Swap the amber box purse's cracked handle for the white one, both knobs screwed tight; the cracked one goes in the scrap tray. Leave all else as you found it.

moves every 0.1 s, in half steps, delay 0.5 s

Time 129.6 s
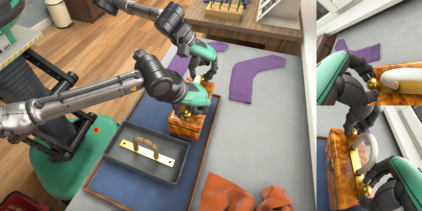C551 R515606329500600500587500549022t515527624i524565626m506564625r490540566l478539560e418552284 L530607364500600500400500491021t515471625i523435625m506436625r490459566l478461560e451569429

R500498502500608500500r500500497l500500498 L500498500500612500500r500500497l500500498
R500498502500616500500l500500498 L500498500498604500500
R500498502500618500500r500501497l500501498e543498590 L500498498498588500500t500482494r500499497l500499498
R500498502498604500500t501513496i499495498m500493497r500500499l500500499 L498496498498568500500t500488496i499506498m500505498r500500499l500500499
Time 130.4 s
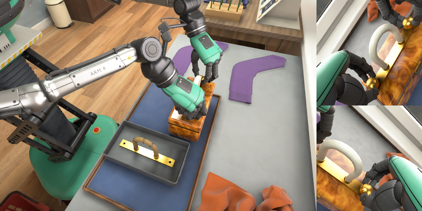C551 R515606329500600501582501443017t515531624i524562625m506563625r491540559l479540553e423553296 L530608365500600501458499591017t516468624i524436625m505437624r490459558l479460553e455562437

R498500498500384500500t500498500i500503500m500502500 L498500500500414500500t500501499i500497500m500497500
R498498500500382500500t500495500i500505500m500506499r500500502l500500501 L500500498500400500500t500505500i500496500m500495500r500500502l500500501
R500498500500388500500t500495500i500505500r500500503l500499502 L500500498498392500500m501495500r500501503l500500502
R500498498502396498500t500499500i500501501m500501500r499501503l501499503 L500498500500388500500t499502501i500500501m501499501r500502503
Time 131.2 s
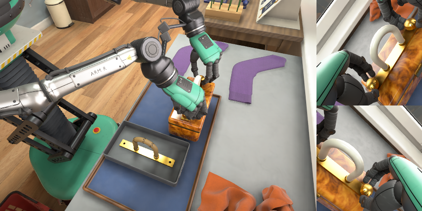C551 R515606329499600499600501501030t515525624i524569625m506570625r491540561l479539555e418552286 L529607364499600500417499556029t516475624i524431625m505431625r491460561l478460555e452565440

R500498502500496500500t500499500m500495500e502494498 L500500502502494502500t500496500l500500501
R500500500500504500500t500502499m500500499e501494496 L500500502502504502500t500497499i500502499m500501499e505494503
R500500500500506500500t501509497i499496498m500498498r500500498l500501499 L500500500502506500500t501489497i499505498m500504498r499500498l500500498e503494508
R500498500502512500500t501517495i499493497m500495497r500500497l501500497 L500498500500514500500t502482494i498509497m500508496r499500497
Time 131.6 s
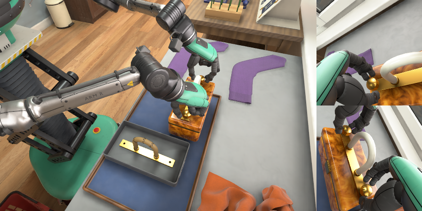C551 R515606329500600499589500546027t515527624i524568626m506569625r490540565l479539559e418552285 L529607364500600499400500496027t515474624i524432626m506432626r491460565l479461558e451568430

R500498500502530500500t501514497i499494498l501501497 L498498500500548500500t501484495i499508497m500507497l501500497
R498498502500550500500m500496499r500500497 L498498500500584500500t501483495i499510497m500508497r500500497l501500497
R499498504500574502500t503513496i499493498m500495498r500500497l500500498 L498498502500608500500r500500497
R499498504500592500500t503516495i498491497m500493497l500500498 L500498500500614500500t501481494i498511497m500509497l500500498
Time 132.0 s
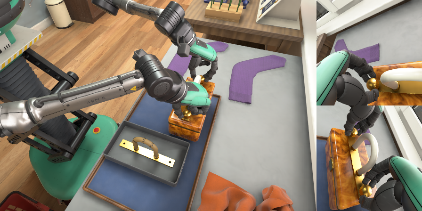C551 R515606329500600500587500549021t515528624i524563626m506564625r491540566l479539559e418551284 L530607364500600500400500491019t515471624i524436625m506436625r491459566l479461560e452567430

R500498502500606500500t504518494m500492497r499500497l500500498 L500498500500612500500r500500497l500500498
R500498502500614500500l500501498e535502565 L500498500498606500500l500500498
R500498502498618500500t504519494i499490497m499491497r500501497l500501498 L500498500498592500500t502482494i498510497r500499497l500499498
R500498502498610500500t503514496i499492498m499493498 L500498500498574500500t501487496i499507498m499506498
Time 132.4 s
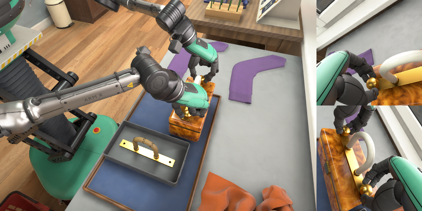C551 R515606329500600500596500527018t514531624i524562625m506564624r491540562l479540556e417551284 L530608364500600501404500529017t515469624i524437625m506437625r490460562l479461556e452566438

R498498502498574500500t501505499i500497499m500498499r500500501l500499500 L498498498498546500500t500495499i500502499m500502499r500500501l500500501
R498498500498528500500t500499500i499501500m501501500l500499501 L498498498498518500500t499500500i500499500m500499500
R498498500498464500500t500499500i499502500m501501500e492496465 L498498498500480500500t500501500m501498500
R498498500500414502500t501498500i499502500m500502500 L498498500500446500500t500501500i500498500m500498500
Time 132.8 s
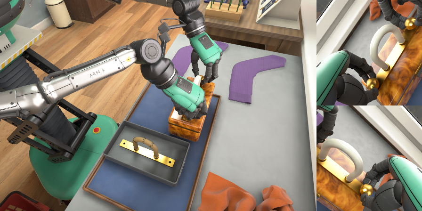C551 R515606329500600501589501455017t514531624i523562625m507564624r490540559l479540553e423552294 L530608365500600501449499586017t515469624i524437625m507437625r490460559l479460553e455561437

R498500498500386502500t501498500i500502500 L498500500500418500500t500502500i500497500m500498500
R498500498500382500500t500495500i500506500m500505500r500500501l501500501 L498500500500402500500t500505500i500494500m500495500r500500501l500500501
R498500498500386498500t500495500i501506500r500500502l500500503e470492438 L500500498500392500500t500506500i500494500m500494500r500500502l501501502e480534499
R500498498502394498500t501499500i501502500m500500501l500500503 L500500500500388500500t500501500i500499500m500499500r500501503l501501503
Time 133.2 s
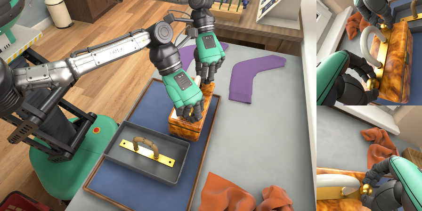C551 R516606329500600500570500428020t513529624i523563625m507566625r490540560l478540553e425552301 L530607364500600500470500595020t515471624i524436625m507436625r490460560l478460554e456560435

R502498498502410500500r500500502l500500503 L500500498500386500500t500499500m500501500r500501503
R502498498502426500500m500499500r500500505l501499504 L500498500500390498500t500497500r500500504l500500504
R500498500502452500500t501504500i500495500m500495500r500500504 L500498500502422498500t500494500i500505500m500505500
R500500500502476498500m500495500 L500500500502460500500t500495500i500505500
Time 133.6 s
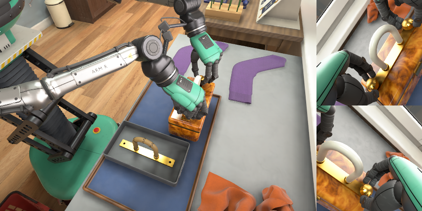C551 R515606329499600499599501488028t514526624i523568625m507569625r490540560l479540554e418552286 L529607365499600500426499567028t515474624i524431625m507432625r490460560l478460554e452565440

Ri500495500m500495500 Lt500496500i500505500m500505500
R500500500500498500500t500501500i499500500m500500499 Lt501496499i499501500m500500499
Rt501508498i499498499m500498498r500500498l500501498 Lt502489497i499504499m499504498r500499498l500500498
Rt501514496i499495498m499495497r500500497l501500497 Lt502481493i498508497m499507496r500500497l501500497
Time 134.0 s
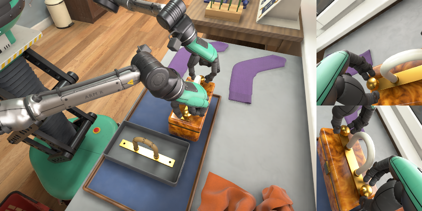C551 R515606329500600499589501545028t515526624i524568625m507568625r490540565l479539559e418551284 L529607364500600499400500498027t515474624i524432625m507432625r490460565l479461559e451569430

Rt501510498i500497499m499497499r500500497l501500497 Lt502481493i499509497m499508497r500500497
Rt501510497i500496499m500496499r500500497l501500497 Lt502480494i499511497m500510497r500500497l501499497
R500498500500502500500t501511497m500495499r500500497 L500498502500502500500t502481494m500509497r500500497
R500498500500522500500t501513497i499494499m500493498r500500497l500500498 L500498500500536500500r500500497l500500498
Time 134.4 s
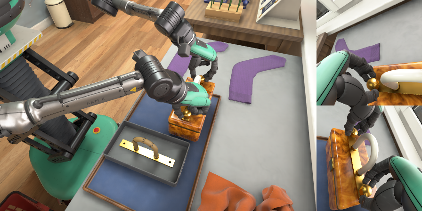C551 R515606329500600500586500551022t515527624i523564625m507564625r490540566l479539560e418551284 L530607364500600500401500489020t515471624i524435626m507435625r490460566l479461560e451569428

R500498502500550500500r500500497l500500498 L500500500500582500500r500500497l500500498
R498500502500576500500l500500498 L500500502500612500500
R499500504500594500500t501514496i499494498m500493497r500501498l500501498 L498498502500620500500t502482494i498510497m500508497r500499498l500499498
R498500502500608500500t502516495i499493498m500491497r500501498l500501498 L498498500500616500500t502483494m500507497r500499498l500499498
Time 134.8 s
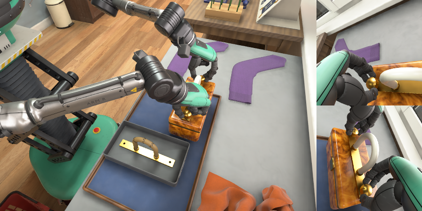C551 R515606329500600500586500551018t515530623i524562625m506564624r490540561l479539556e418551284 L530607364500600500401500489017t515468624i524436625m506437625r490460561l479460555e451569428

R500500502500616500500t502518494i499492497m499490496 L500498500498610500500t502484495
R500500502500618500500t503519494r499501499l500501499 L500498498498596500500r499499499l500499499
R500500502498614500500t503516495i499493498m499491497 L500498498498580500500t501486496i498508497m500506498
R498498500498582500500t501507498i499498499m500496499r500501500 L498498498498552500500t500494498i499503499m500502499r500499500
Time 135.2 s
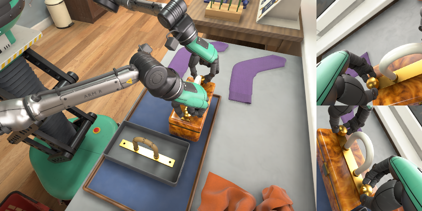C551 R515606329500600500600500507018t515530624i523562625m506564625r490540558l479539553e418551284 L530608364499600501414499552017t515468624i525436626m506437625r490460558l479460553e451567438

R498498500498540502500t500499500i500501500m501500500r501499500l500499500 Lt500500499i500499500m500499500r501501500l500501500
R498500500498476502500i500502500m501501500e495496479 L498498498500486500500t500501500i501499500
R498500500498422500500t500498500i500502500m501502500 L498498500500452500500t500501500i500498500m500498500
R496500499500390500500t500498500i500503500m500502500 L498500500500424500500t500501500i500497500m500498500
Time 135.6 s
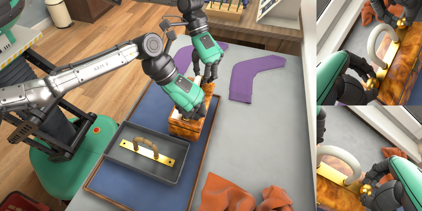C551 R516606329500600501575500434017t514530624i524561625m506563625r490541557l478541552e424553299 L530608365500600501465499594017t515469624i524436625m506437624r490458557l478459551e455561435

R496500499500380500500t500496500i500505501m500504500r500500501l501500501e460496413 L498500500500404500500t500504500i500495500m500495500r500500501l500500501
R498498500502384500500t500495500i500507501m500505500r500499502l501500503 L500500500500394498500t500506500i500495500m500494500r500501502l500500503
R500498500502392500500t501499500i500502500m500501500r499501505l500499503 L502498500500388498500t501502500i500499500m500499500r499499505l501501503
R502498498502406500500i500501500r499500504l500499506 L500500500500386500500r499500504l501501506
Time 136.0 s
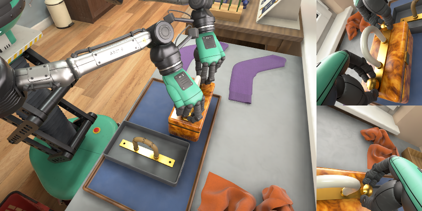C551 R516606329500600500579500439021t515528624i524563625m507566625r491540557l478540552e424553298 L530607364499600500461500592021t514471624i524435625m506435625r491459557l478460552e455562436

R502498498502422498500i500499500m500499500r499500507l500500506 L500500498500386500500m501500500r499500507l501501506e502510437
R502498498502448498500t500504500i500496500m500495500r500500505 L500500498502414500500t500496500i499505500m501504500
R500500500502472500500i500495500 L500498500502454498500r500500503
Rt500503500i500495500m500495500 Lt500496500i500505500
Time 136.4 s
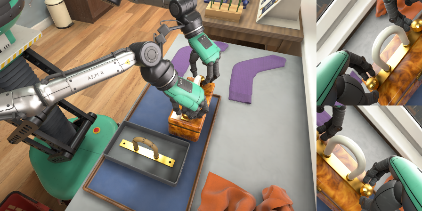C551 R515606329499600499599501512031t514524624i524569625m507570625r491540559l479539554e418552285 L529608365500600500411500546031t514476624i524430625m506430625r491460559l478460554e451567439

R498498502500500500500t500501500i500499500m500500499 L498500502502502500500t500497500i500503500m500504500
R500498500500506500500t501508498i499498499m500497499r500500498l500500498 L500500500502506502500t500496499i500502499m499501500l500500499
R500498500500508500500t501516495i499494497m499494497r500500497 L500500500500508502500t501491497i499505498m499503498r500500497l500500497
R500498500500522500500t501513496i499496498m499495498r500500497l501500497 L500500500500534500500t501489497i499506498m500504498l501500497
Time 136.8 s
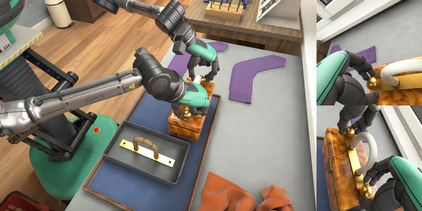C551 R515606329500600500587500549023t515527624i524565625m507565625r490540566l479539560e418552285 L530607364500600499401500490023t515472624i524434625m507434625r490460566l479461560e452568429

R500498502500540500500t501514497i500495499m500493498r500500497 L500500502500572500500t501488496i499507498r500500497
R500498502500566500500r500500497l501501497 L500498502500600500500t501488497m500504499r500500497l501499497
R500498502500586500500i499494499r500500497 L500498502500612500500t501486496i499508498m500505498
R501498504500602500500t502516495i499493498m499491496r500500497l500500498e519500529 L500498500500612500500t501484495i498509497m499507497r500500497l500500498
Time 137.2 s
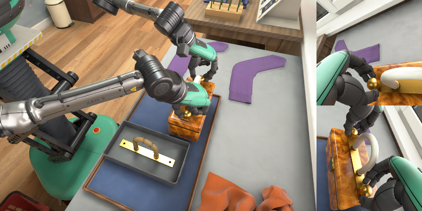C551 R515606329500600500588500548019t515529624i523562624m506564625r490540564l478539559e418552284 L530607364500600500400500492019t515470624i524436625m506436624r490460565l479461559e452568429

R500500502500612500500t503518494i499492498m499490496r500501497l500500498 L500498500498610500500i498510497r500499497l500500498
R500500502498616500500l500500498 L500498500498598500500t500482494i498511497m500508497l500500498
R500498502498616500500t504520493i498491497m500488496r500501498l500501498e542496599 L500498500498584500500r500499497l500499498
R498498502498588500500m500489496l500501498 L498498498498556500500
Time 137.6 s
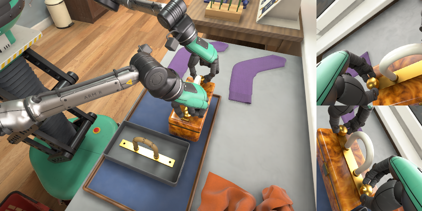C551 R515606329499600500598501517017t514530624i524562625m507564625r490540561l479540556e417552284 L529608364499600501408499540017t516469623i524436625m506437624r490460562l479460556e452566439

R496498503498546500500 L498498498498528500500
Rt504518494i499492497r499501499l500501499 Lr500499499l500499499
hold
Rt504516495i499493498m499490496r499501499
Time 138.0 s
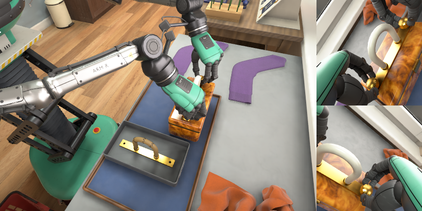C551 R516606329500600501578501437017t514531624i524561625m506563625r490541558l479540553e424552297 L530608365500600501462499593016t516468623i523436625m506437624r490459558l479460553e455561436

Rt503511497i499495499m499493498 Lt500487496i499507498m500505498
R500498500500504500500t501503499i500499499m500498499 L498498498500502500500t500496499i500502499m500502499
R500498500500494500500t500499500i500501500m501500500r500499500 L498498498500498500500t500501500i500499500m500499500
R500500500500454500500t500499500m501501500 L500498500500474500500t500501500i500499500m500498500
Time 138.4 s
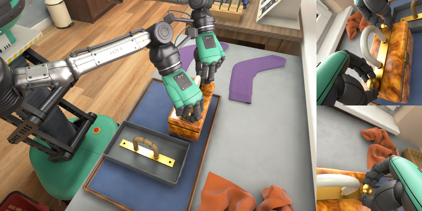C551 R515606329500600500563500423017t514531624i524561625m507563625r490542556l478542551e426552303 L530608365500600500474500597017t516469624i523437625m506437624r490458556l478459551e456560433

R500500500500410500500t500499500i500502500m500502500 L500500500500442500500t500501500i500498500m500498500
R498500498500386500500t500498500i500503500m500502500e460498405 L498500500500416500500t500501500i500497500m500497500
R498500498500382500500t500494500i500507500m500506500r500500502l500499501 L498500500500402500500t500505500i500494500m500495500r500501502l500501501
R500498498502388500500t500493500r500501504l501497503 L500498500500392498500t500506500m500495501r500501504l500502504
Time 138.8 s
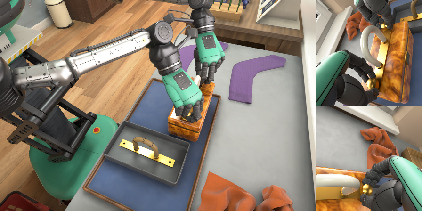C551 R515606329500600500563500422019t514529624i524562625m506564625r490542556l478542551e426552303 L530608364500600500475500597018t515470624i523436625m506437624r490458556l478459551e456560433

R500500498502396500500t501499500i500502500m500501499r500499505l500499503 L500500500500386500500t500502500i500499500m500499501l500501503
R501498496502412500500r500499503l501499505 L500498500500386500500r500501506l501501506
R499498496502428498500t501504500m499497500r500499506l501499506 L500500500500392500500t500497500r500501506l501501505
R500500498502454498500t500505500i500496500m500496500 L500498500502426498500t500496500i500504500m500504500e506500448
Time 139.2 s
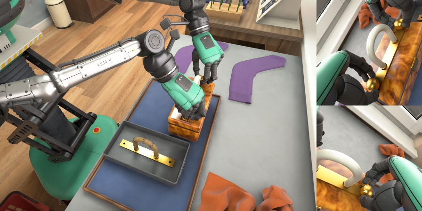C551 R515606329499600499598500481026t514526624i524566625m507568626r490541557l478542551e420551288 L529607364499600500431499572025t515473624i523432625m506433624r490458557l478459551e453564440

R500500500502478500500m500496500 L500500500502464500500t500496500m500504500
R500500500500496500500t500501500i500496500m500495500 L500500502502492500500t500497500i500504500m500504500
R500498502500504500500t500501500i500501500m499500500 L500500500500502500500t500497500i500504500m500503500
R500500500500506500500t501506499i499500500m500499500r500500499l500500499 L500500500502506500500t500499500i501500500m500501500
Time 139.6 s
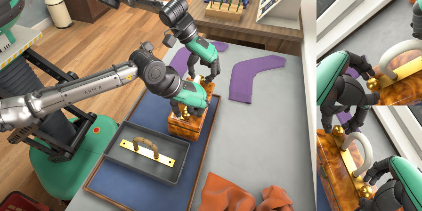C551 R515606329499600499593501537029t515524624i524568625m507569625r490540561l478540556e418551284 L529607364499600499401499513029t515475624i523431625m506432625r491460563l479461557e452568433

R500498500500510500500t501511497i499498499m500498498r500500497l500500497 L500500500502514500500t500494498i500502499m500502499r500499499l500500499
R500498500500528500500t501515496i499495499m500495498l501500497 L500500500500546502500t501488497i499504499m500505498r500500497l500500497
R500498502500542500500r500500497l501501497e499492494 L500500502500574502500t501487496i499505498l501500497
R501498504500534500500i500495499m500494498r500500497l501501497 L500498502500560500500i499506499m500507498r500500497
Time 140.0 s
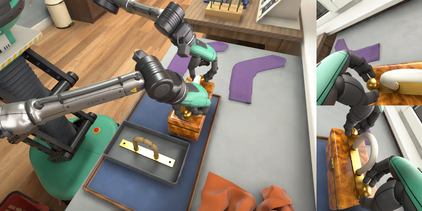C551 R515606329500600500587500550023t515526625i524564625m506564625r490540566l479539560e418551284 L530607364500600499401500490021t515472624i523436625m506436625r491460566l479461559e452567430

Rt503513497i500495499 L500498502498528498500t499488497r500500497l501499497
Rr500501497l500500498 Lt497489497i499507498
Rl500500498 L498498498r499500497l500500498
Rt504513496r500501497l500500498 Lr499500497l500500498
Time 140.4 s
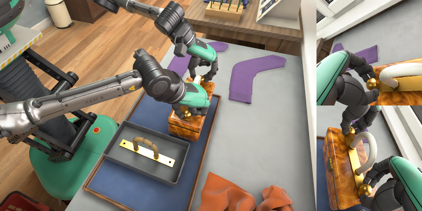C551 R515606328500600500592500538019t514530624i523564625m506564624r490540563l479539557e417551283 L530608364499600500400499510018t516470624i524436625m506437625r491460564l479461557e452567435

R500498502500522500500e499512504 L498498498500524500500
R498498502500558500500r500501498l500501498 L498498498502566500500
R499500504500590500500 L498498500502598500500t497489497r500499499l500499499
R501498504500610500500 L500498500500608500500
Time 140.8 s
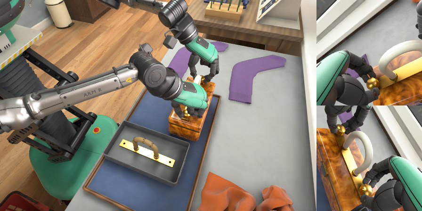C551 R515606329500600500596500528018t514530624i524563625m507563624r490541559l479540554e417550283 L530608365500600500404500529017t517469624i523437625m506437625r491460560l479460554e452567437

R500498502500600500500t503507498i499497499m500497499 L500498500498592500500t498494498i500503499m500504498
R500498502500562500500t501501500i500501500m500499500l500500501 L500498498498556500500t500499500i500501500m501500500r500501500l500501501
R500498500498502500500t501499500i500502500m500501500 L498498498498532500500t499501500i500499500m500498500
R498500498498438500500t501498500i500503500 L496498499500536500500t499501500i500498500m500497500
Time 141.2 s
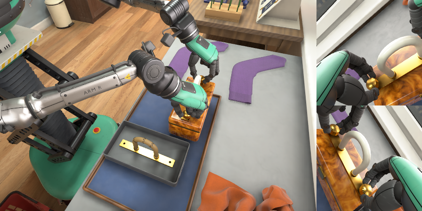C551 R515606329499600500600501496018t514530624i524563625m507563624r490542557l478541551e418553285 L529608364500600501421499562017t517469624i523437625m506437625r490460558l479460552e453565440

R498500498500400500500t501498500i500503500m500502499 L498498500500542500500t497496499i500501500m500503499r500499508l501501507
R499500496500392500500t500497500i500503500m500502499 L500500500500530500500t499491498i499504499m500507498r500499506l501500505
R500498498500400498500t500498500m500502500e487488472 L500500500500514500500t499485496i499507498m500508497r500498501l500499501
R502498498502416498500r500499504l501499502 L500500502500508500500i499505499m500507498r500500497l501500497
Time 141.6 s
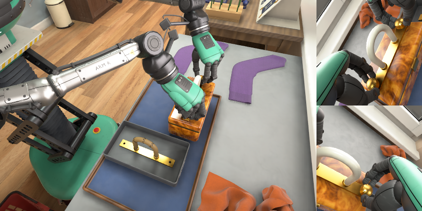C551 R516606329500600500589500455020t513529624i524563625m507565625r490542557l478541552e421554293 L530607364500600500456500590020t518471624i524436625m506436625r490460558l478460553e455562438

R500498498502436498500t501504501i500497501m500497501r500498510l501498508 Li500503499r500500497l501499498
R500500500502462500500i500497501 Lr500500497l501499498
Rt501505500i500496500m500496500 Li500504499l500500498
Rt501503499i500500499m499500500r500500501
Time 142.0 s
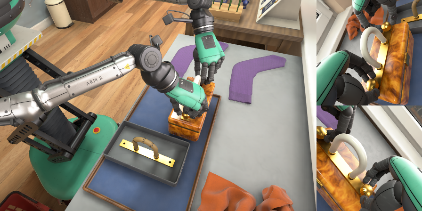C551 R515606329499600499599501514025t514526624i524566625m507567624r490542557l478541552e417553284 L529607364500600500475500597018t517470624i523438624m506437625r490460563l479461558e456559434

R500500500500504500500t501508498i500498499m500499499r500500498l500501498 Li499504499r500499498l500500498
R500500500500506500500t501513496i499496499m500496498r500500497l501500497
R500500500500514500500t501514496r500500497l501500497
R500498500500534500500t502515496i499495499m500495499r500500497l501500497 Lr499499499l500499499
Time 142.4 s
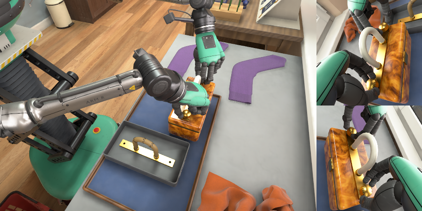C551 R515606329500600500587500550022t514528625i524564626m507565625r490540566l479539559e418552285 L529607364500600500477500597017t518469624i523438624m506437625r490459559l479460554e457559433

R502498502500542500500t502514496r500500497
R502498502500530500500m499494498r500500497l500500498
Rt504513496r500500497l500500498
Rt505514496m499493497l500501498
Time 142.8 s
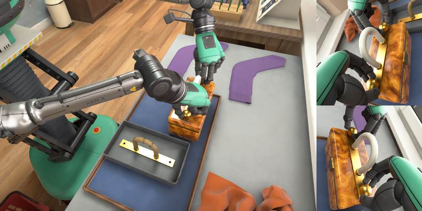C551 R515606329500600500589500546018t514530624i523563625m507564624r490540564l479539557e417553284 L529607364500600500477500597017t518469624i523438625m506437625r490458557l479460552e457559433

Rt506514496r500501497l500501498
R500498500500502500500 L500500500
R500500500500532500500
R500500500500568500500r499501499l500501499
